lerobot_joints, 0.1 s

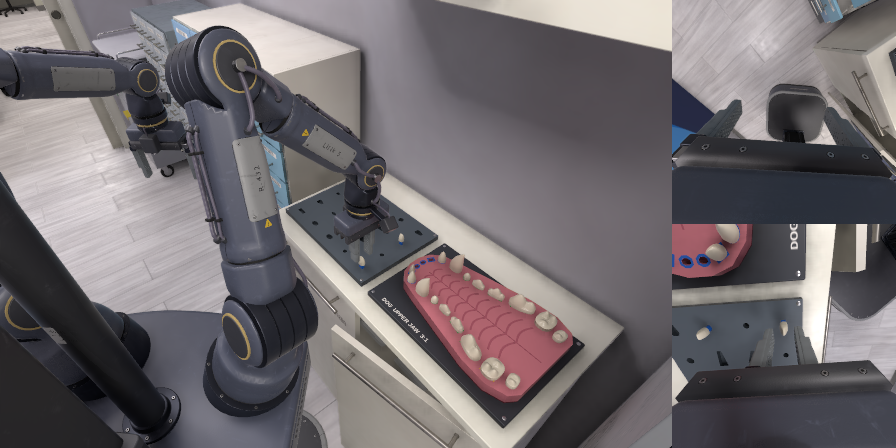R joints -48 39 -85 122 31 46 85, 340 -319 837, -1 0 -100, -69 73 0, 26. L joints -22 24 -5 93 -18 70 25, 456 134 955, 0 0 -100, 0 -100 0, 110. Torso joints 427. Base. Camera -257 -352 1454, 74 11 -66, 11 -99 -4
{"right_j1.pos": -47.9, "right_j2.pos": 38.8, "right_j3.pos": -84.6, "right_j4.pos": 122.4, "right_j5.pos": 30.8, "right_j6.pos": 45.6, "right_j7.pos": 84.9, "right_grip.pos": 24, "left_j1.pos": -22.0, "left_j2.pos": 24.3, "left_j3.pos": -4.7, "left_j4.pos": 93.1, "left_j5.pos": -18.3, "left_j6.pos": 69.9, "left_j7.pos": 25.0, "left_grip.pos": 100, "t1.pos": 427.4, "forward.pos": 0.0, "left.pos": 0.0, "turn_left.pos": 0.0}

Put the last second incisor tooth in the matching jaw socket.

{"right_j1.pos": -46.6, "right_j2.pos": 39.3, "right_j3.pos": -83.3, "right_j4.pos": 122.9, "right_j5.pos": 31.9, "right_j6.pos": 44.4, "right_j7.pos": 85.0, "right_grip.pos": 24, "left_j1.pos": -22.0, "left_j2.pos": 24.3, "left_j3.pos": -4.7, "left_j4.pos": 93.1, "left_j5.pos": -18.3, "left_j6.pos": 69.9, "left_j7.pos": 25.0, "left_grip.pos": 100, "t1.pos": 427.4, "forward.pos": 0.0, "left.pos": 0.1, "turn_left.pos": 0.0}
